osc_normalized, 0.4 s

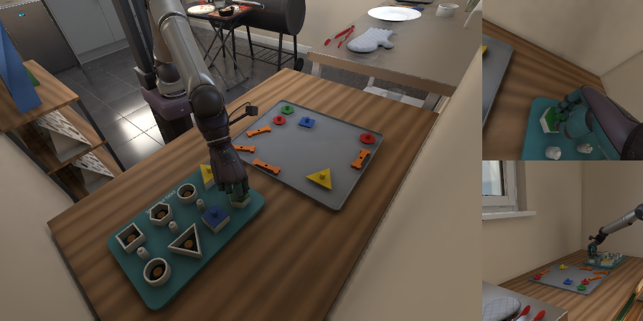R 688 -151 67, 0 0 -100, 96 -30 0, 11, tips 14 32 125, 25 58 126, 7 57 126, -10 43 56, -22 41 51. Base. Camera 1000 -356 564, -56 41 -72, 64 77 -7

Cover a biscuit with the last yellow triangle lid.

[0.086, 0.195, 0.188, 0.001, 0.004, -0.031, 0.44, 0.005, -0.025, 0.000, -0.006, 0.056, -0.005, 0.000, 0.058, -0.001, 0.001, -0.008, 0.033, -0.002, -0.013, 0.032, 0.000, 0.000, 0.000]
